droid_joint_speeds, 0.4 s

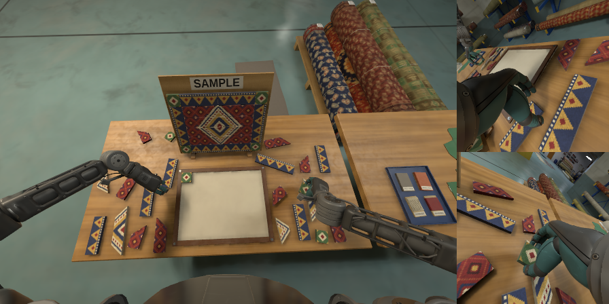R joints 12 85 -65 137 7 -69 111, 307 -355 861, -4 2 -100, 84 -53 -5, 45, tips 15 16 124, 23 76 125, 6 76 125, -10 43 56. L joints 51 77 -86 108 108 -63 -102, 322 323 861, 2 4 -100, 51 86 5, 56, tips 15 -11 124, 24 -82 125, 6 -82 125, -10 -40 66. Torso joints 430. Base. Head 0 69. Camera 216 0 1568, 36 0 -93, 0 -100 0

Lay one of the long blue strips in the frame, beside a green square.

[0.17, -0.13, 0.02, -0.11, 0.25, 0.87, -1.61, 0.69, 0.000, 0.000, 0.000, 0.000, 0.000, 0.000, 0.000, 0.000, 0.000, 0.000, 0.000, 0.000, -0.18, 0.38, 0.00, 0.06, 0.33, 0.47, 0.12, 0.42, 0.000, 0.000, 0.000, 0.000, 0.000, 0.000, 0.000, 0.000, 0.000, 0.000, 0.000, 0.000, 0.000, 0.000, 0.000, 0.000, 0.00, 0.00]
